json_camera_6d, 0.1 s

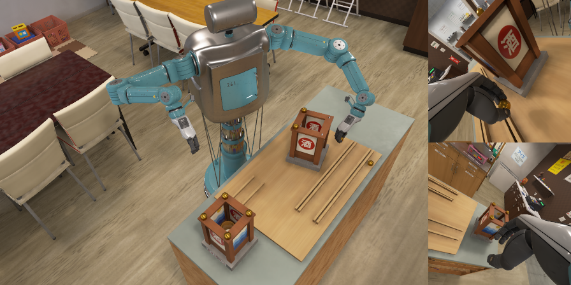R -89 13 1303, 10 68 72, 42 63 -65, 35, tips 15 22 124, 24 72 125, 7 71 125. L 625 -22 1593, 10 68 73, 75 -53 40, 17, tips 15 -29 124, 24 -61 126, 7 -61 125. Base. Camera 2101, -10 -68 -73
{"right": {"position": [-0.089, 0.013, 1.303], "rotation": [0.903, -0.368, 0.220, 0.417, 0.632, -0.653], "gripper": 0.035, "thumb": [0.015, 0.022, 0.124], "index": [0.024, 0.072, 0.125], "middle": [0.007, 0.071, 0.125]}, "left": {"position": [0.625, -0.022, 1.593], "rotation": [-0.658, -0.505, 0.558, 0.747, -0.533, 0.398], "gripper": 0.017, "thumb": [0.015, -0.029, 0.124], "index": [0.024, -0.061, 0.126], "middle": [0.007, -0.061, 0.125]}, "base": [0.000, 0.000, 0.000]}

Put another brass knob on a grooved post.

{"right": {"position": [-0.089, 0.014, 1.303], "rotation": [0.903, -0.368, 0.220, 0.417, 0.632, -0.653], "gripper": 0.035, "thumb": [0.015, 0.022, 0.124], "index": [0.023, 0.072, 0.125], "middle": [0.007, 0.071, 0.125]}, "left": {"position": [0.617, -0.058, 1.554], "rotation": [-0.642, -0.517, 0.567, 0.761, -0.522, 0.386], "gripper": 0.002, "thumb": [0.017, -0.049, 0.118], "index": [0.022, -0.050, 0.122], "middle": [0.006, -0.053, 0.121]}, "base": [0.000, 0.000, 0.000]}
